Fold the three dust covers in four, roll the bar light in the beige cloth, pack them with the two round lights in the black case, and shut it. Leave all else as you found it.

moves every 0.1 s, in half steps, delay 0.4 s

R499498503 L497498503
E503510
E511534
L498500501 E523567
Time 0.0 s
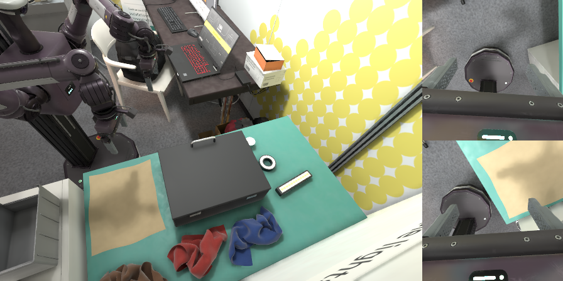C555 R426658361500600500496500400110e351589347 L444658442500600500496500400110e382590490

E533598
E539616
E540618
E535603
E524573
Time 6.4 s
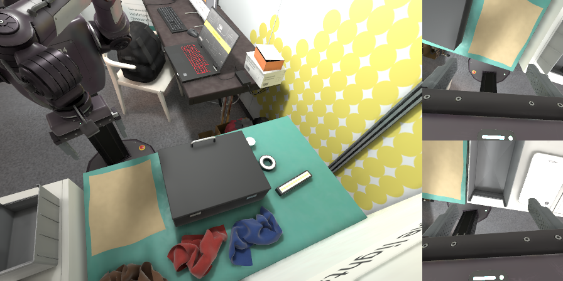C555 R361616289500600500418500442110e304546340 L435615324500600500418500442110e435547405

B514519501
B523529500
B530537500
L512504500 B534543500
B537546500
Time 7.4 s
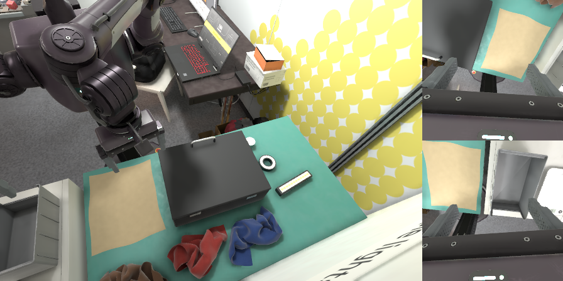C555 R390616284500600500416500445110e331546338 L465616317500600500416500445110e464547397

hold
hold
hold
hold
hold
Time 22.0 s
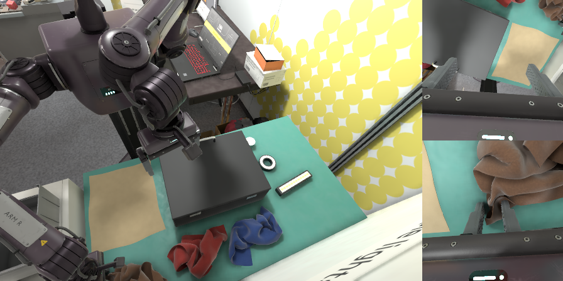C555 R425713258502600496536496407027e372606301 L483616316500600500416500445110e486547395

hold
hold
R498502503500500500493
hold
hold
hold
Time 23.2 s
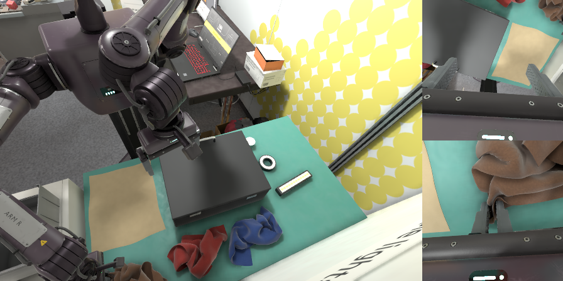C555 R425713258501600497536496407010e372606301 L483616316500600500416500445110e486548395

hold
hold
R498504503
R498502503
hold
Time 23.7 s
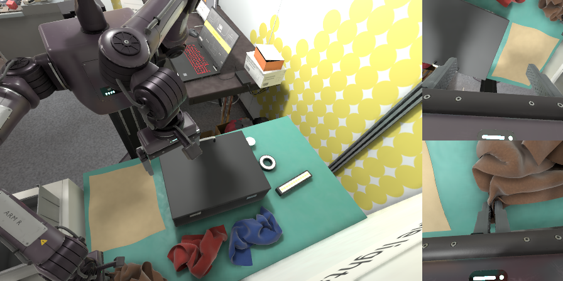C555 R425712258501600496536496407007e372606301 L483615316500600500416500445110e486548394

hold
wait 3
R503492502500500500500 L505502503499506502500
R507480500499500497500 L511504505497512505500
R513466499498502496500 L518508509493520507500
R519452500498500496500 L523510513492526509500
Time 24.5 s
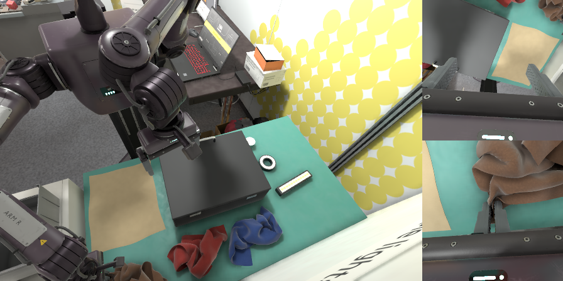C555 R425712258501600496536496407006e372606301 L483616316500600500416500445110e486548395

R521446501496500495500 L525508514492528509500
R519446500496500495490 L524510511492528509500
R516448501498500496500 L521512509492528509500
R519448503499500494500 L519512508493528507500e526506515
R518448505497500493500 L518510509493526507500e522504514
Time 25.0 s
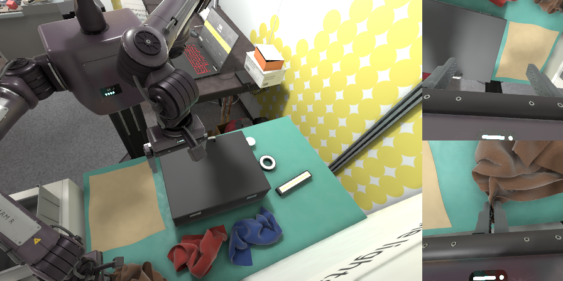C555 R427706257504600496536494407004e371603301 L486617317495600497409494458110e494548399

R518446505496500495500 L517510511492526509500e526508512
R517444506498500496500 L518512512493528510500
R519446508499500494500 L518512509492528509500
R519446508500500493500 L514512507489526510500
R520446510501500491500e497476505 L512512508487524513500
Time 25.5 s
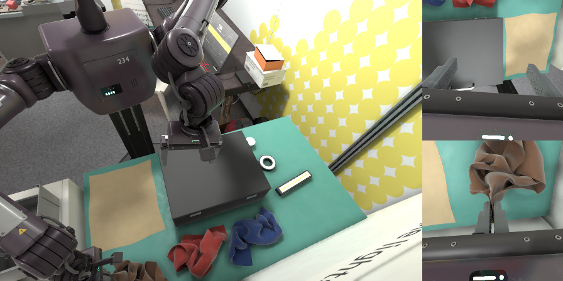C555 R433691257509599493536490407004e368597302 L492621318485599492402484485110e503549405

R520444513502500489500 L513512509484522513500
R521442516503498488500 L513512509482520512500
R520442518505498489500 L512512508481518514500
R520444518505500489500 L512514508481520514500
R521444519506500487500 L512514508482520512500e538536515
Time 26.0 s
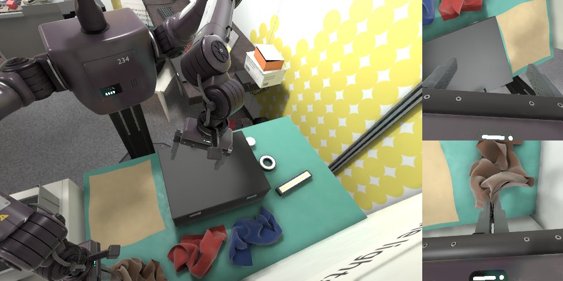C555 R438676259515598492535487407004e365591303 L496624320473596488404474512110e512552410

R520442520504498486500 L513512506482520512500
R519440522504498486500 L510514507481520514500
R516442523505500489500 L507514507483520515500
R515440524505500489500 L506512506483520515500
R516440523506498487500 L504512505481520514500
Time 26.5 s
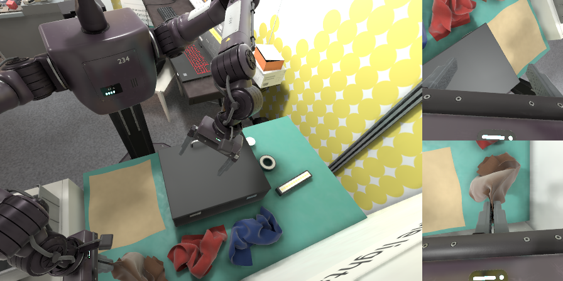C555 R444661263526596496534487407004e361587304 L500628321458588479413467535110e523560417

R514442523506498487500 L502512504482520512500
R512440525504500486500e494486506 L499512504482518512494
R510440525506500487500e493484507 L498512503480516513500
R509442527509498487500 L496510502477514514486
R508442529511496486500 L496508499475512512500
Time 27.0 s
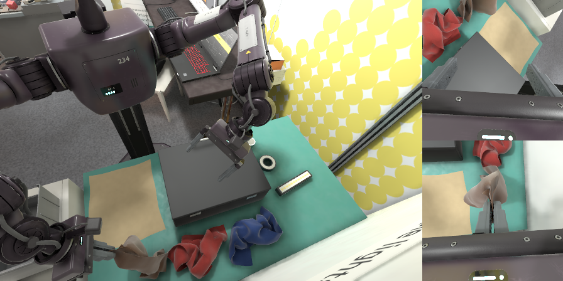C555 R449645268538593501533487407004e358584306 L502632322442577475427464558110e531569422

R506440530513496484500e489484510 L496508499475510512480
R505440532511498483500e483484511 L497508501475510512500
R502440537510498485500 L496508502475510512492
R501440539511498486500 L494508501474510514500
R500440540511498486500 L496510502474510514492
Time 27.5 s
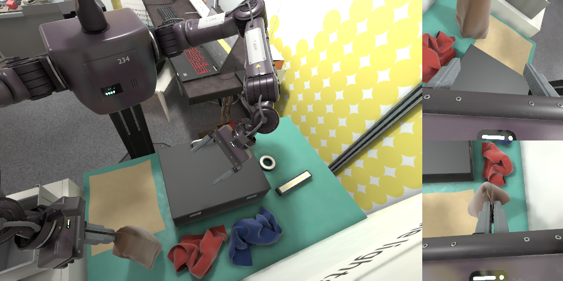C555 R452628275549587508533489406004e354581308 L502635322429564470441469575096e536577425

R500440540513496484500 L499508502475510512500
R496440543513496484500 L496506502475510512492
R495440544511498486500 L496506502475510512500
R495440544511498486500 L498508503475510512496
R496452536509498487500 L496506502479508510500
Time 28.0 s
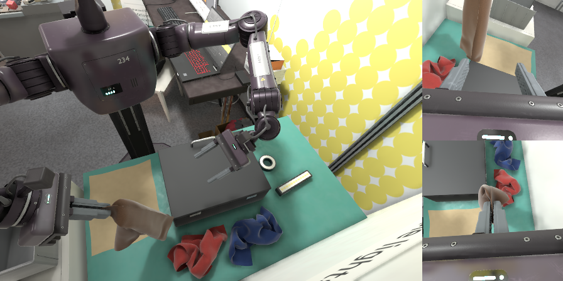C555 R453612285561577517534494406004e348580311 L501638322419546464452482586072e540588428

R495466526507498490500 L496504502487506508500
R496482514 L499500502
L499500502497502501500
R499498504 L499498502
hold
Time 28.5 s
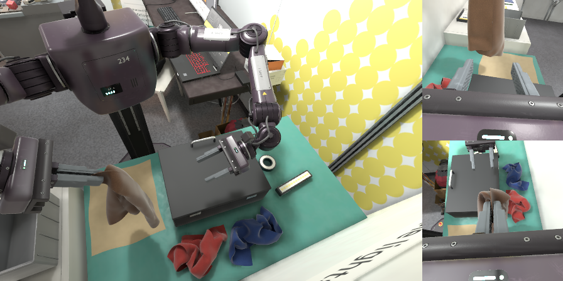C555 R452596296570566526535499406003e342582312 L500641322411529464462498593060e541597428

hold
hold
hold
hold
hold
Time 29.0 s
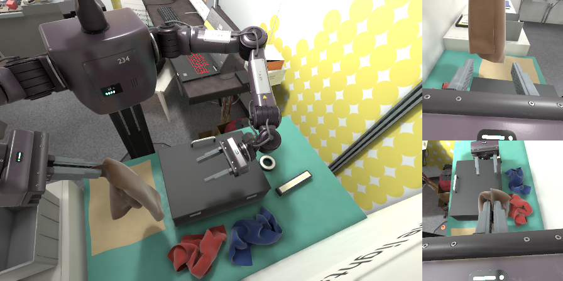C555 R452594297571564528536500407003e341582312 L500641322410526465464500593060e542599428

R498500503 L498496503
hold
R497500501
hold
hold
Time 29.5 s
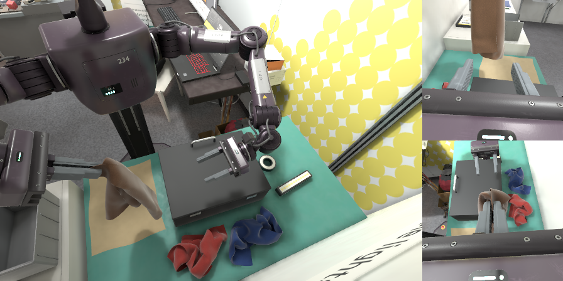C555 R452594297571564527536500407003e341583312 L500641322410526465464500593060e542599428

hold
R499498504
Re501492503
hold
L498498503
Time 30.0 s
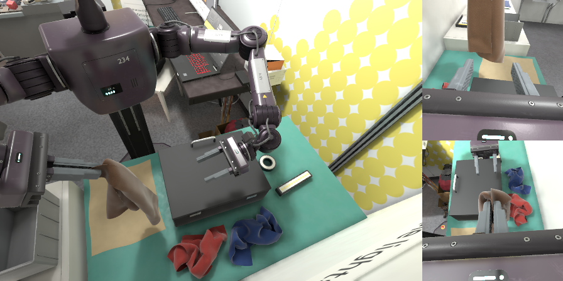C555 R451594297571564527536500407003e341583312 L500640322410526465464500593060e542599428

hold
hold
hold
hold
hold
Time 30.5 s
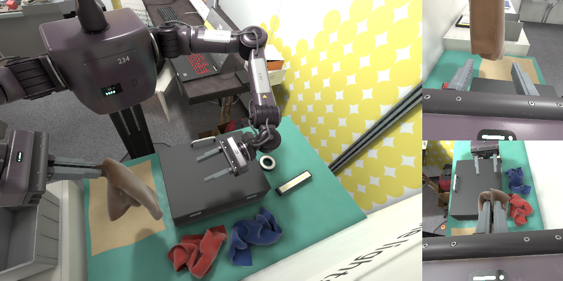C555 R452594297571564527536500407003e341582313 L500640322410526465464500593060e542599428

hold
hold
hold
hold
hold
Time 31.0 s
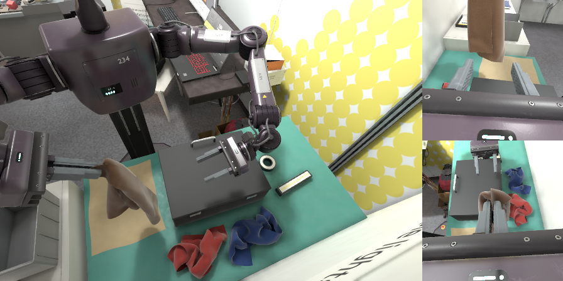C555 R452594297571564527536500407003e341582313 L500640322410526465464500593060e542599428

hold
hold
hold
hold
hold
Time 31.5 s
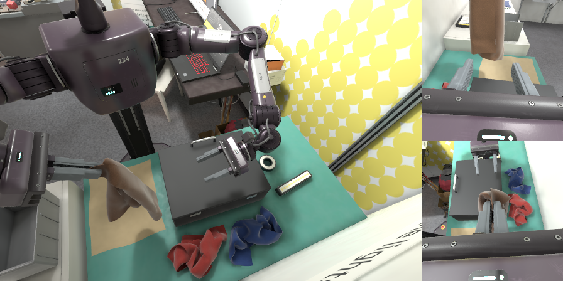C555 R452594297571564527536500407003e341582313 L500640322410526465464500593060e542599428

hold
hold
hold
hold
hold
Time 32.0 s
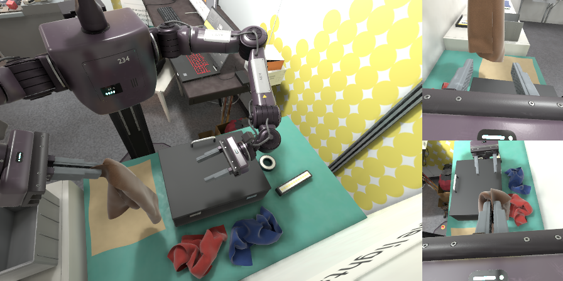C555 R452594297571564527536500407003e341582313 L500640322410526465464500593060e542599428

hold
hold
hold
hold
hold
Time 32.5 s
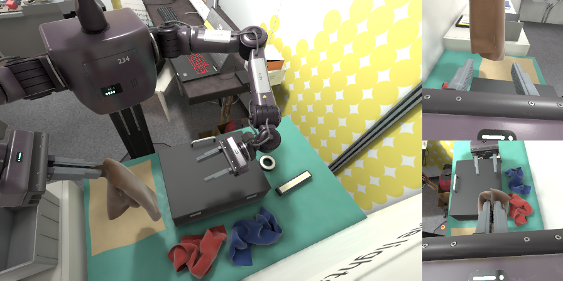C555 R452594297571564527536500407003e341582313 L500640322410526465464500593060e542599428

hold
hold
hold
hold
hold
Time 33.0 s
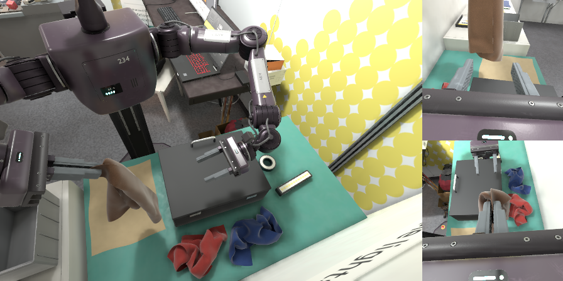C555 R452594297571564527536500407003e341582313 L500640322410526465464500593060e542599428

hold
hold
hold
hold
hold
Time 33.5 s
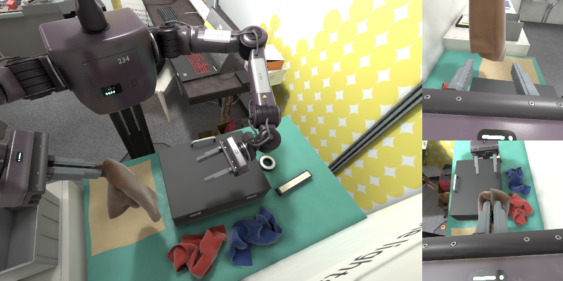C555 R452594297571564527536500407003e341582313 L500640322410526465464500593060e542599428

hold
hold
hold
hold
hold
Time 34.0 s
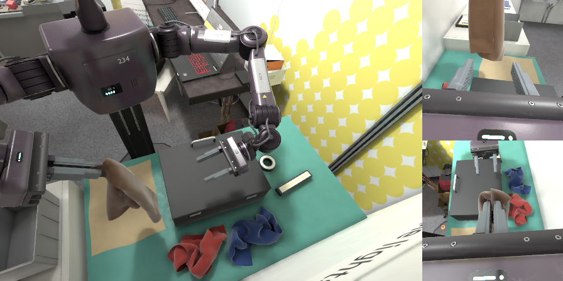C555 R452594297571564527536500407003e341582313 L500640322410526465464500593060e542599428

hold
hold
hold
hold
hold
hold
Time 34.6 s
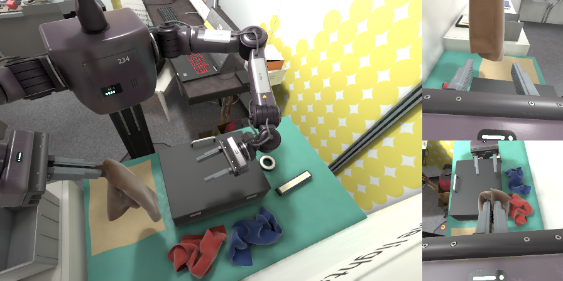C555 R452594297571564527536500407003e341582313 L500640322410526465464500593060e542599428

hold
R500496500 L496498502499492502500
R499492497 L493498503498486503500
R502488497 L493500503498478503500
R503484495 L492500502495472504500e503508540
R503484492 L487498501495470504500
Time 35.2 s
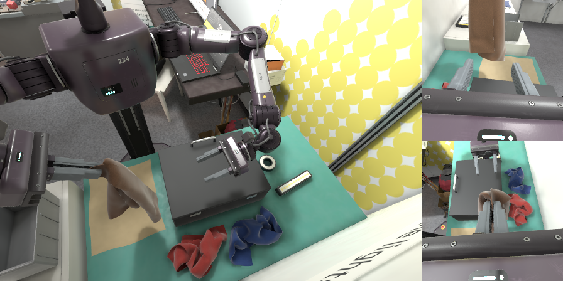C555 R452594297571564527536500407003e341582313 L500640322410526464463500593060e542599429

R503484492 L487498498497470505500
R503486492 L488500497494472506500
R502486489 L487502498494472506500
R504484491 L485500497495470504500
R504484491 L484500495495470504500
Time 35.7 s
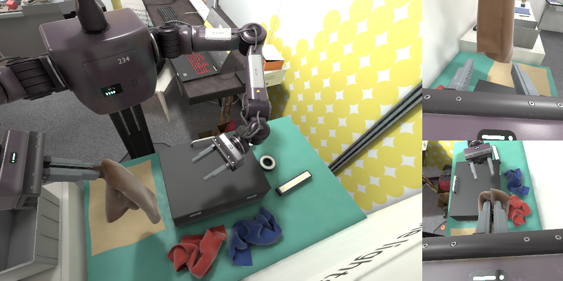C555 R452591295571564527536500407003e343580313 L498641322419522445444501583060e542601439

R504484491 L484500495495470504500
R503486488e518480502 L484502492496470507500
R503486488e516478505 L484502492496470507500
R504484491e517480504 L484502492495470504497
R504486491e518482502 L484502492494470501500
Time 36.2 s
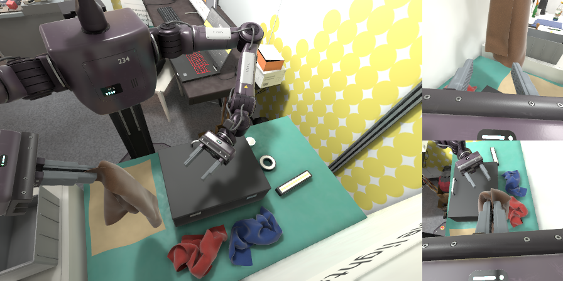C555 R454587292571564528536500407003e347576313 L494641320437515424423502564060e542605448

R505486489 L482502491494470501500
R503486488 L482504488496470502495
R503486488 L480504487494470501495
R504486486 L478504486494470501500
R506486487 L478506486496470499497e497528431
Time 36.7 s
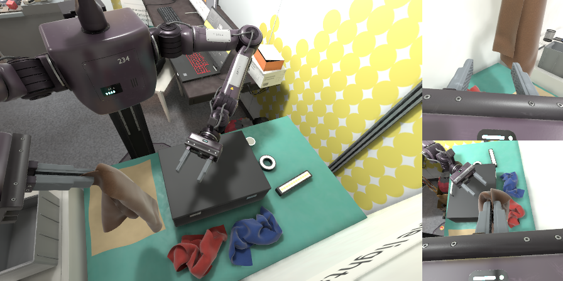C555 R455583288571564528536500407003e350571314 L490642317461509408408501539060e542608448

R506486487e523478508 L477506485496470499500
R504486486e524476511 L475506484494470501500
R504486486e526480507 L473508483494468501500
R506486487 L473508483496470499496
R505488489 L477506487496476499500
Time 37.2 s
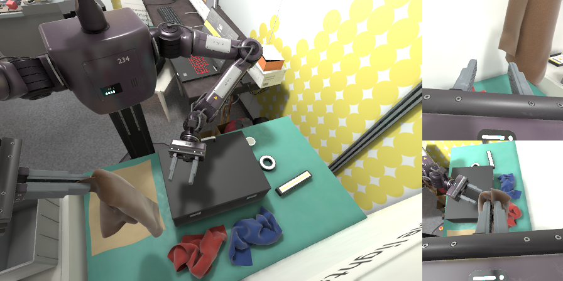C555 R457580284571564528536500407003e356567314 L485643313489505401401501512049e542615435

R503492495 L484504492497482501500
R502496501 L492502497
L496498502498496499500
L499498504
hold
